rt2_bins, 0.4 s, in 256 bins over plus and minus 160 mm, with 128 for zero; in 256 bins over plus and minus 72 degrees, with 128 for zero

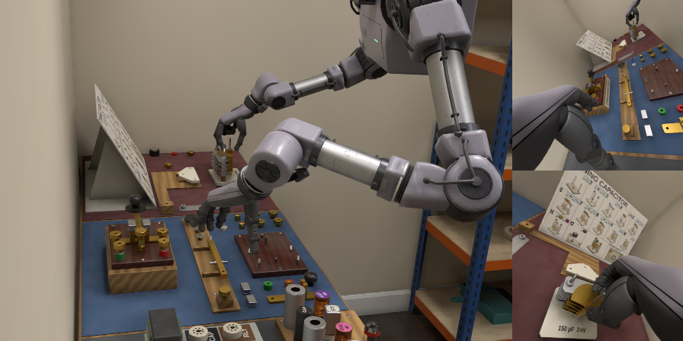R 377 -502 112, 4 1 -100, 99 -10 4, 25, tips 15 26 124, 22 67 125, 5 67 125, -11 40 63, -27 39 55. L 368 290 189, 3 -4 -100, -64 77 -5, 96, tips 15 12 123, 26 -105 124, 5 -106 125, -16 -106 122, -40 -102 103. Base. Camera 390 1381 721, -5 -94 -34, -100 3 5

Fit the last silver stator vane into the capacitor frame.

0 131 152 166 128 128 125 139 128 122 128 129 134 128 128 134 128 128 127 129 128 128 129 128 128 128 128 128 128 0 128 128 128 128 128 128 128 128 128 128 128 128 128 128 128 128 128 128
